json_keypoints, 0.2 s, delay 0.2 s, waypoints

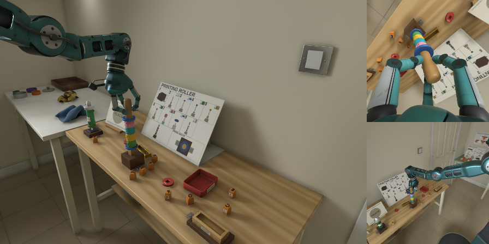R 577 294 1035, 28 17 -94, 78 53 33, 22, tips 0 -19 151, 17 10 151, -16 9 152. Base. Camera 348 -519 1351, 46 79 -41, 87 -50 2
{"arm": {"points": [542.5, 273.4, 1148.5, 560.4, 283.1, 1028.4, 592.9, 305.1, 1042.3], "thumb": [0.0, -19.5, 150.7], "index": [16.8, 9.7, 151.4], "middle": [-16.1, 9.3, 151.5]}, "base": [0.0, 0.0, 0.000]}

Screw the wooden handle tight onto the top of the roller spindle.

{"arm": {"points": [536.6, 301.8, 1149.7, 562.3, 298.6, 1031.7, 587.5, 291.1, 1040.7], "thumb": [0.0, -3.3, 143.2], "index": [-5.0, -2.2, 137.6], "middle": [4.9, -2.7, 138.3]}}
